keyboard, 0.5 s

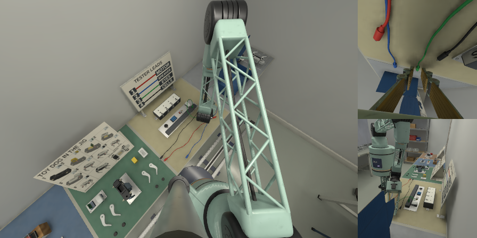R 279 907 568, 34 62 70, -90 1 43, 28. Base. Head 42 66. Camera 940, 0 91 40, 100 0 0

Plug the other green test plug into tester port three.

> f6 x10
